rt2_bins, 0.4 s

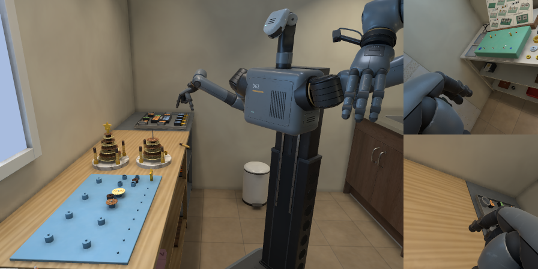R 74 -673 251, 1 -1 -100, 21 -98 1, 71, tips 17 -13 122, 29 105 124, 6 44 75, -13 40 66. L 393 441 476, 0 0 -100, -94 -34 0, 96, tips 17 13 122, 29 -106 123, 6 -107 125, -18 -107 121. Base. Camera 1006 690 596, -59 -75 -30, -79 61 1

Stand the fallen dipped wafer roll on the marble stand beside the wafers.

0 132 124 97 134 125 158 147 128 144 122 127 113 125 128 128 128 128 128 128 128 128 128 128 128 128 0 128 128 128 128 128 128 128 128 128 128 128 128 128 128 128
